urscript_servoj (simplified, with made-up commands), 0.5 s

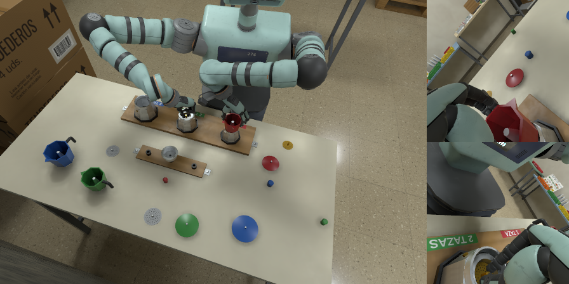R joints 105 91 -94 133 -64 63 96, 342 -182 69, 0 0 -100, -38 93 0, 1, tips 13 26 105, 14 43 106, 5 37 61. L joints 127 23 -88 105 -123 139 -54, 374 -5 105, 0 0 -100, -25 -97 0, 53, tips 14 -5 105, 17 -70 105, 3 -71 105. Torso joints 168. Base. Camera 946 -39 821, -55 -3 -83, -12 99 4
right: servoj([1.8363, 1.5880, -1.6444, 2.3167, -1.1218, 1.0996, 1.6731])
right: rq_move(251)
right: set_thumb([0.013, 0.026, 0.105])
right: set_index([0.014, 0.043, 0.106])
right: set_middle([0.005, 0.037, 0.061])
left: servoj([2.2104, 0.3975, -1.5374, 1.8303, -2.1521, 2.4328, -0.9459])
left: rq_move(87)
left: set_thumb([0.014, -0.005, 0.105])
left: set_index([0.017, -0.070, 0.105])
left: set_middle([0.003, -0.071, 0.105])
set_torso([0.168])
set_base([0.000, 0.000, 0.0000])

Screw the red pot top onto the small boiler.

right: servoj([1.8944, 1.5499, -1.5901, 2.1432, -1.0739, 1.2828, 1.5659])
right: rq_move(238)
right: set_thumb([0.013, 0.024, 0.105])
right: set_index([0.012, 0.054, 0.106])
right: set_middle([0.005, 0.037, 0.062])
left: servoj([2.2373, 0.5847, -1.5380, 2.2320, -2.3793, 1.9933, -1.4064])
left: rq_move(142)
left: set_thumb([0.014, -0.037, 0.099])
left: set_index([0.017, -0.049, 0.101])
left: set_middle([0.003, -0.060, 0.103])
set_base([0.000, 0.000, 0.0002])
